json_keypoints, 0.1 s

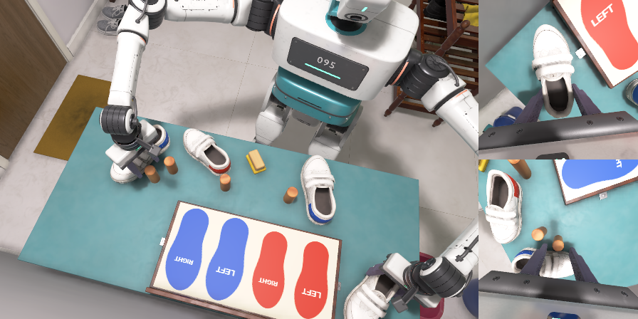R 545 -347 112, 0 0 -100, 98 -21 0, 57. L 510 407 59, 0 0 -100, -27 -96 0, 68. Base. Camera 743 40 961, -38 -16 -91, -47 88 3
{"right": {"points": [545.2, -346.7, 232.2, 507.3, -338.9, 112.2, 583.0, -355.0, 112.2]}, "left": {"points": [510.5, 406.3, 178.6, 498.2, 364.0, 58.5, 521.7, 449.1, 58.6]}, "base": [0.0, 0.0, 0.000]}

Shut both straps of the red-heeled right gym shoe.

{"right": {"points": [545.2, -346.7, 222.5, 507.3, -338.9, 102.5, 583.0, -355.0, 102.5]}, "left": {"points": [511.0, 405.8, 166.3, 500.2, 368.1, 46.3, 521.3, 443.9, 46.4]}}
